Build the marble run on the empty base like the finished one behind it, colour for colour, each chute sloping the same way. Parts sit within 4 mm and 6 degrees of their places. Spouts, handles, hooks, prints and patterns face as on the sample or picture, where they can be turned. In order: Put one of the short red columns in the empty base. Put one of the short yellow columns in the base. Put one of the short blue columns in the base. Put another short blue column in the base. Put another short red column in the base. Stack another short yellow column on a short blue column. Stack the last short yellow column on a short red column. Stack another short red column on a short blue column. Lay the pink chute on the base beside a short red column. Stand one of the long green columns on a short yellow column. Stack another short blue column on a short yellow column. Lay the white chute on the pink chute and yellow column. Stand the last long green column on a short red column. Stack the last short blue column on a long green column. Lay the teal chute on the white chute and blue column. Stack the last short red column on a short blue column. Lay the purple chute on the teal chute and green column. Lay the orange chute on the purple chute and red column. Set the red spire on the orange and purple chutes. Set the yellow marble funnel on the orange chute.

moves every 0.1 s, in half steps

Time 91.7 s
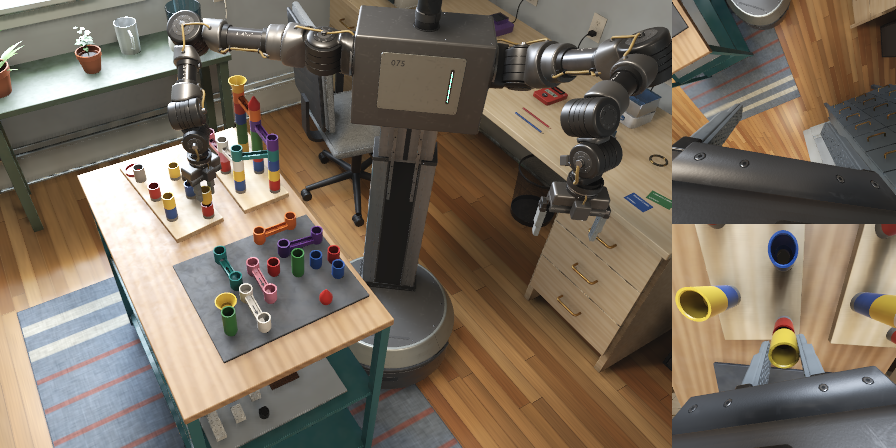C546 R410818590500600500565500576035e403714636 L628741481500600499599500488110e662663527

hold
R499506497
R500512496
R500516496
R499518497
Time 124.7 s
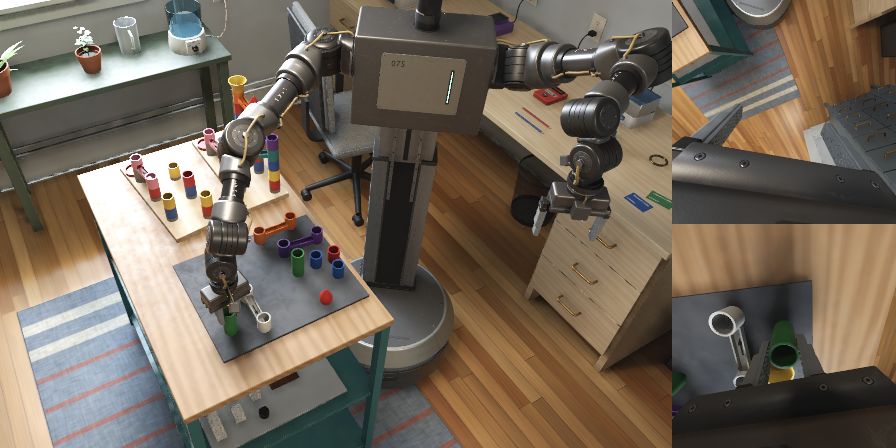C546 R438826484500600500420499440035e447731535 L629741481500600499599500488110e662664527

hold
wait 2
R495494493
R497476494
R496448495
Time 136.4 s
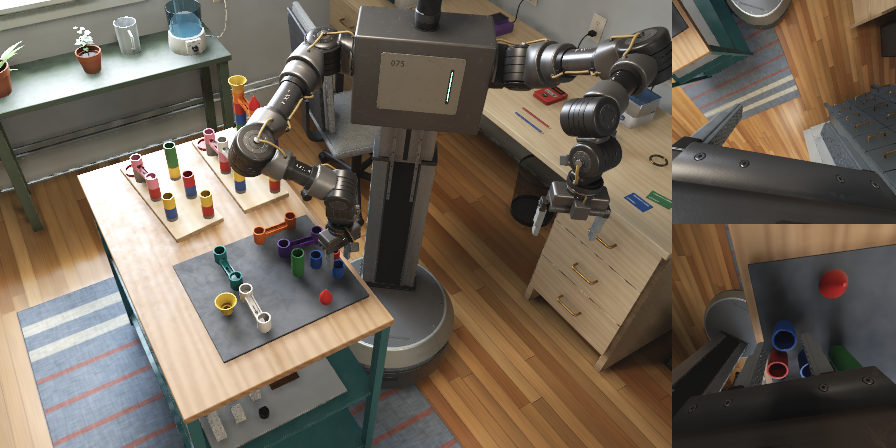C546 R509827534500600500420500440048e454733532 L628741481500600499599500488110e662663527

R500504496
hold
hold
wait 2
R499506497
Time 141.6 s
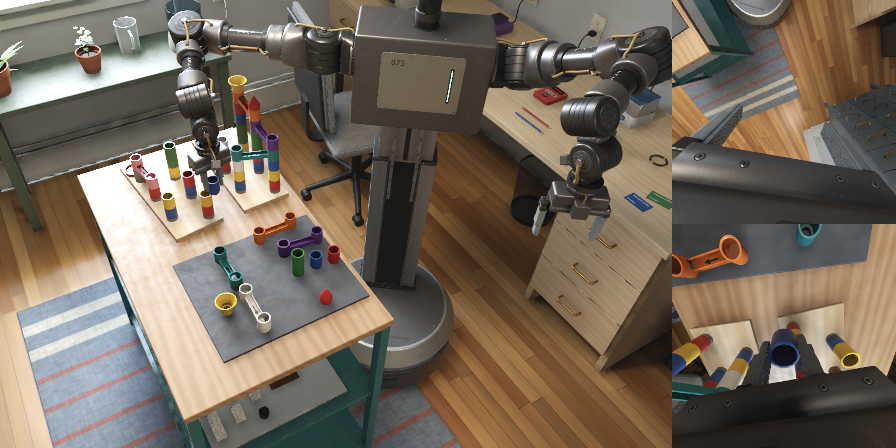C546 R416804587500600500420500440034e404714638 L628741481500600499599500488110e662663527

R456504519e516474551 Le523488521
R472528510
R487534502
R496526498
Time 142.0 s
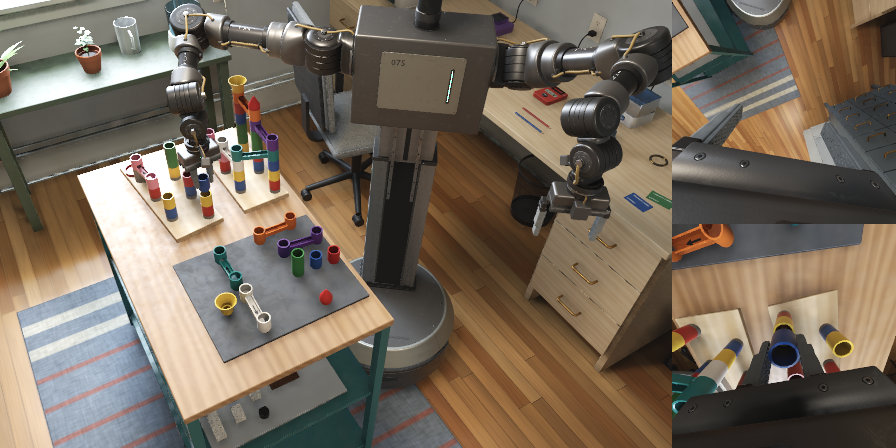C546 R409806590500600500420500440034e404712640 L628741481500600499599500488110e662663527

R499516497
hold
hold
hold
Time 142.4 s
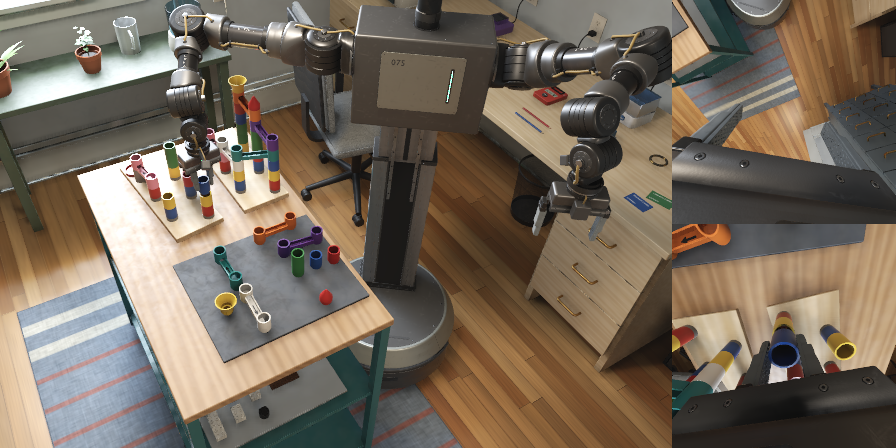C546 R409808590500600500420500440034e404712639 L629741481500600499599500488110e662663527

hold
R501508498
R502512496498500499500
R502516496
R499516497
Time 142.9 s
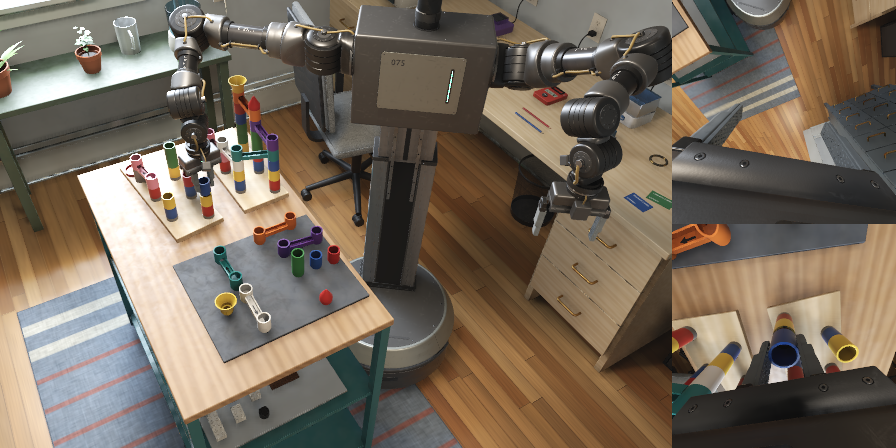C546 R410810590500600499420500440034e404712639 L628741481500600499599500488110e662663527

R499520497
R498524499
R498528499
R498528499
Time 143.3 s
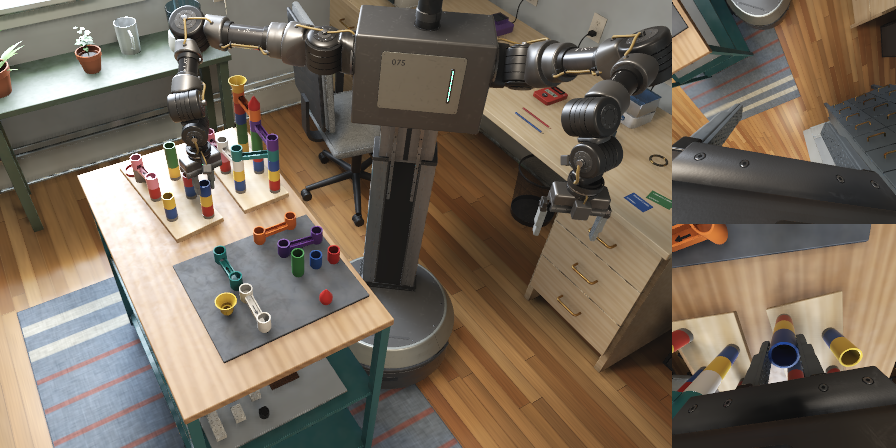C546 R410812590500600499420500440034e404712638 L629741481500600499599500488110e662663527

R498528499
R498526499
R496518498
R496510498
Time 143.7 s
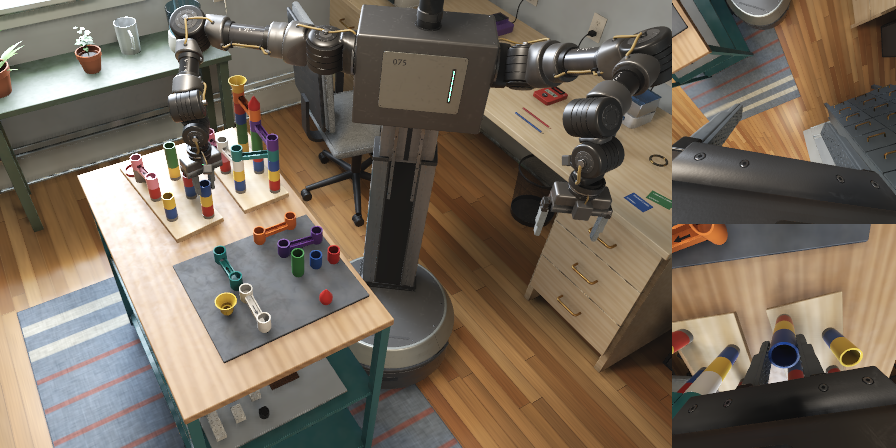C546 R410812590500600499420499440034e404712638 L629742481500600499599500488110e662663527

R498508499
R498508499
hold
hold
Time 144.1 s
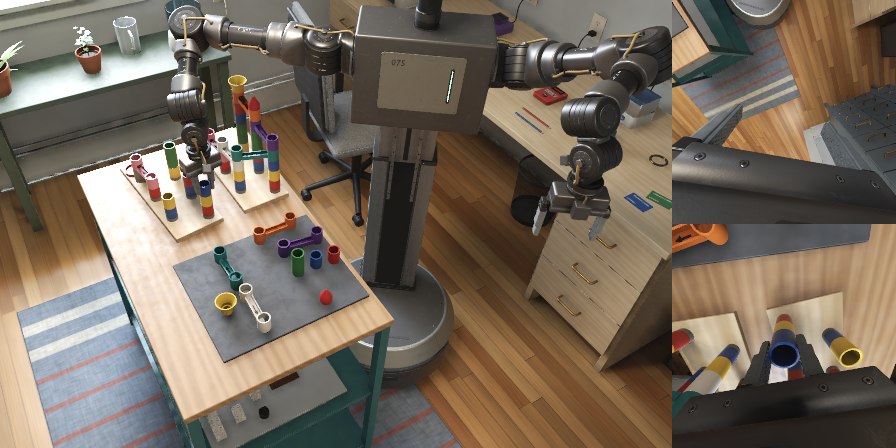C546 R410812590500600499420500440034e404712638 L629741481500600499599500488110e662663527

hold
R498508499500500500514
hold
hold
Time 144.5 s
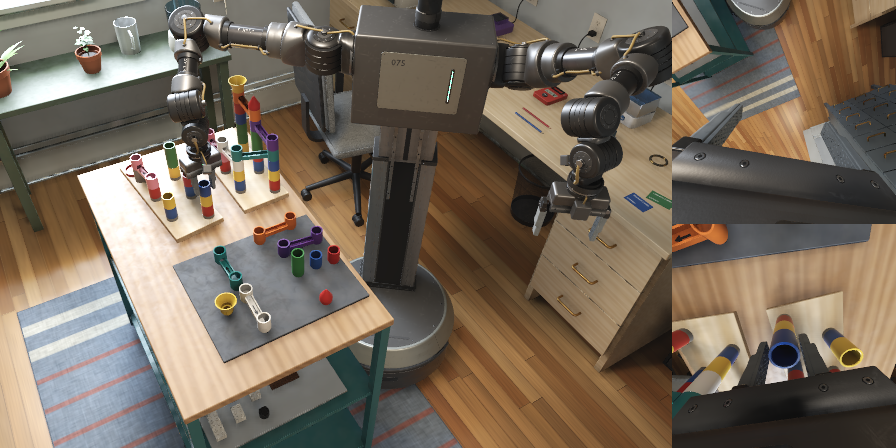C546 R410813590500600499420500440048e404712638 L629741481500600499599500488110e662663527

hold
hold
hold
hold
R499490497502500501500
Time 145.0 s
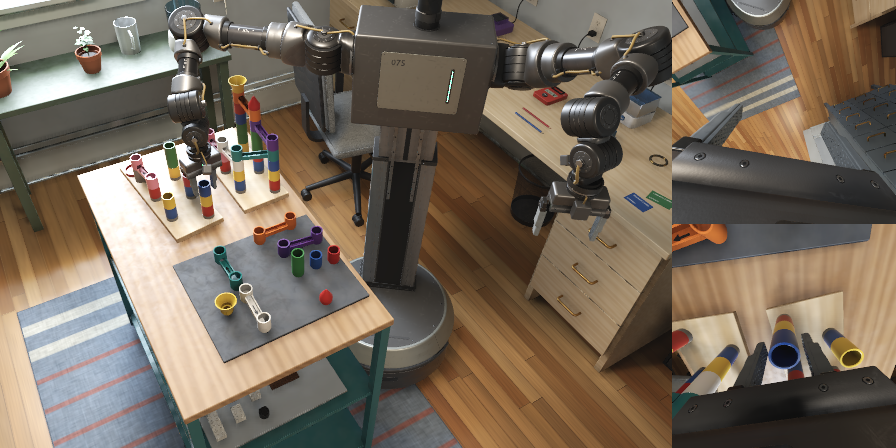C546 R410813590500600499420499440048e404712638 L629741481500600499599500488110e662663527

R499474497
R502454492
R506444485
R516448461e503484504 Le523490521
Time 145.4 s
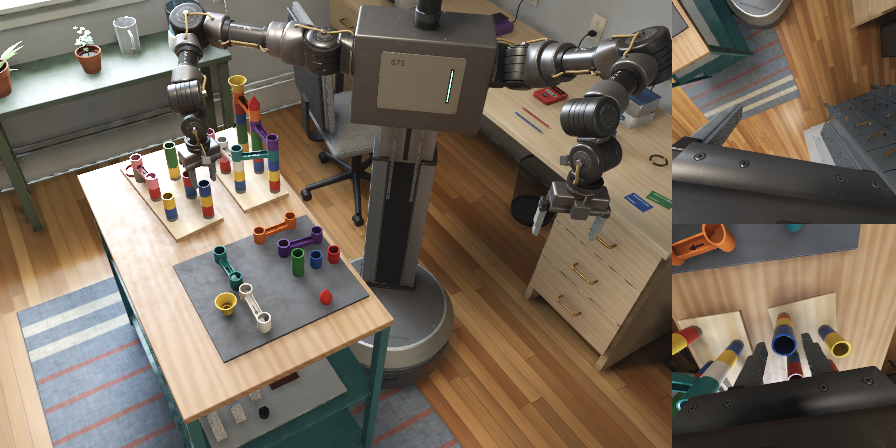C546 R411803588500600499420499440048e404711640 L628741481500600499599500488110e662663527

R528462435503502499500e493488471
R541480411503504499500
R545494395 L500504491
R547506391500504500500 L499504493
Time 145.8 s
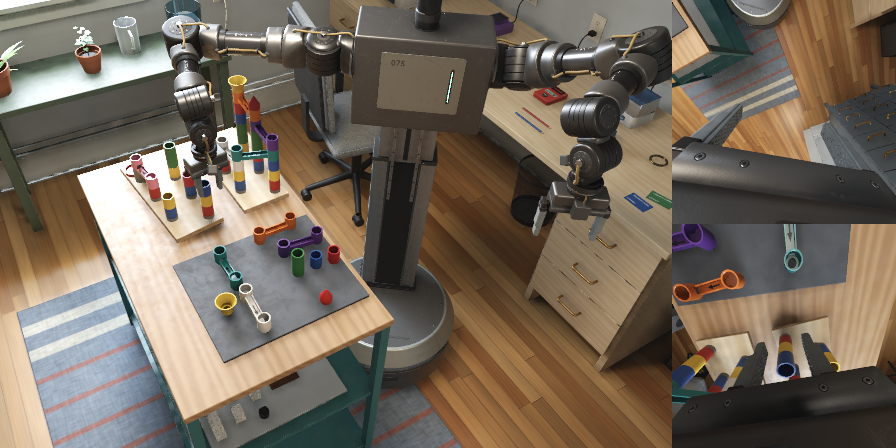C546 R419798571500600500419500441048e401713625 L629741481500600499599499488110e662663528

R549514392500504500500
R549520397500504500500
R548522394500504500500e507516411
R547526396500504500500e513508412
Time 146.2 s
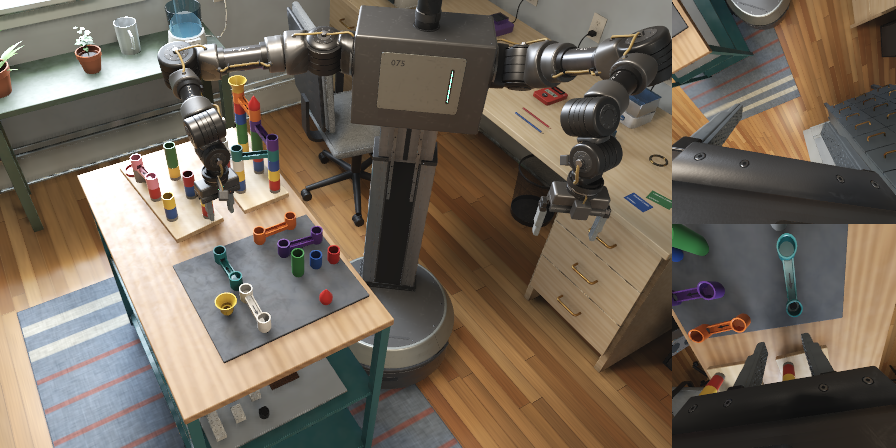C546 R428802551500600500417500444048e402719601 L629741481500600499599499488110e662663527

R548530394500504500500e520494404
R550534395e525486407
R547534396500504500500e531484408
R546536398
